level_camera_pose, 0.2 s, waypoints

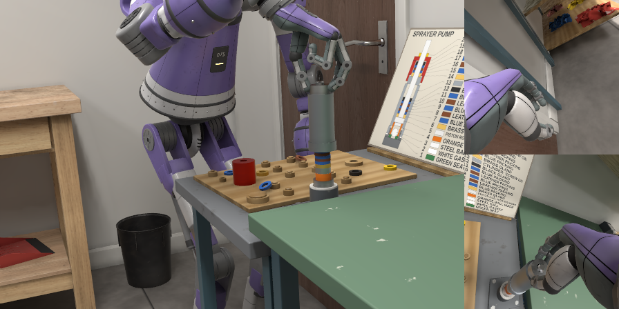R 139 121 1023, 1 100 0, 98 -1 -22, 26, tips 15 27 124, 24 69 125, 6 68 125, -10 42 56. L 271 687 1701, 0 100 0, -61 0 79, 34, tips 15 -22 124, 21 -72 125, 4 -71 126, -12 -72 122. Base. Camera 1121, -2 22 97, 100 7 0
R535530506501600500598499478026t500500500i500500500m500500500r500500500 L568672675500600500439500579034t500500500i500500500m500500500r500500500 B500500500

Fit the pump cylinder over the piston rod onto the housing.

R534532506500600500598500478013t503529489i498483495m500486495r500499500 L568672675500600500438500578034i500501500r500499500
